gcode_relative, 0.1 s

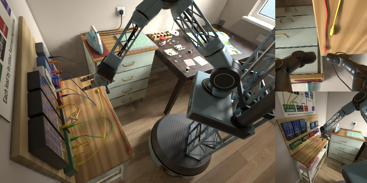R 759 145 824, 43 -37 -83, 72 69 7, 20, tips 0 -23 158, 30 125 157, 0 21 160, -30 125 157. Base. Camera 335 702 1519, 18 -64 -75, -92 -37 10

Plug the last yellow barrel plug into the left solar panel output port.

G91 G1 X5.0 Y7.6 Z-8.9 A0.1 B-0.1 C-0.8 S20.1
